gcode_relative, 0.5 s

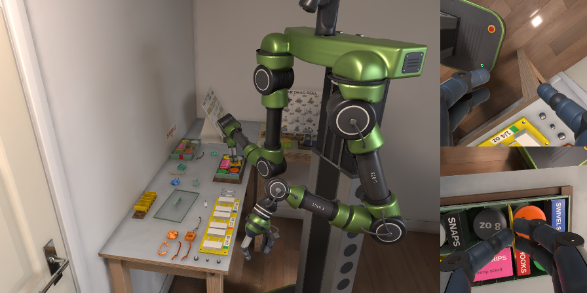R 108 -541 78, -7 19 -98, 50 85 13, 0, tips 0 -8 144, 12 6 146, -12 6 146. L 302 139 98, 0 0 -100, 97 25 0, 52, tips 0 35 145, 12 -34 147, -12 -34 147. Base. Camera 700 914 893, -30 -86 -42, -94 33 -1

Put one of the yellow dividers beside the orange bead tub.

T1 G91 G1 X2.0 Y-0.7 Z-7.4 A0.0 B0.0 C0.0 S0.3
T2 G91 G1 X0.0 Y0.0 Z0.0 A0.0 B0.0 C0.0 S52.6
